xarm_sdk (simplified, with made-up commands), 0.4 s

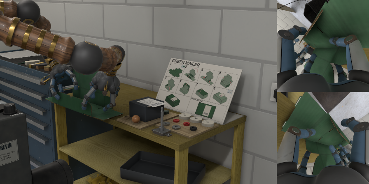R 742 -107 56, 0 48 -88, -8 87 48, 74, tips 0 -47 179, 89 0 179, 0 47 179, -89 0 179. L 740 136 49, 3 -74 -68, -3 67 -74, 74, tips 0 44 179, 85 4 180, 0 -50 179, -63 1 178. Base. Camera -244 -1490 573, 64 72 -27, 74 -67 0
right.set_servo_cartesian([741.5, -107.2, 55.5, 151.4, 2.2, -176.2])
right.set_gripper_position(323)
right.move_thumb(0.0, -47.0, 179.1)
right.move_index(89.2, -0.3, 179.1)
right.move_middle(0.1, 46.9, 178.8)
right.move_ring(-89.4, -0.3, 179.1)
left.set_servo_cartesian([739.5, 136.0, 49.2, -132.5, -0.3, -177.3])
left.set_gripper_position(324)
left.move_thumb(0.0, 43.8, 178.6)
left.move_index(84.6, 3.6, 179.7)
left.move_middle(-0.4, -50.3, 178.6)
left.move_ring(-63.4, 0.7, 178.1)
base.move(0.0, 0.0, 0.0)

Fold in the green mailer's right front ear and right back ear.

right.set_servo_cartesian([742.0, -102.1, 36.6, 155.1, 0.0, -176.5])
right.move_thumb(0.0, -47.2, 179.1)
right.move_index(89.3, -0.3, 179.0)
right.move_middle(0.1, 46.4, 179.2)
right.move_ring(-89.5, -0.3, 179.0)
left.set_servo_cartesian([739.2, 136.7, 44.2, -132.1, 0.0, -177.4])
left.set_gripper_position(384)
left.move_thumb(0.0, 57.5, 181.9)
left.move_index(75.5, 7.5, 180.0)
left.move_middle(-0.4, -50.2, 178.7)
left.move_ring(-55.9, -1.2, 176.7)
base.move(-0.2, 0.0, 0.0)
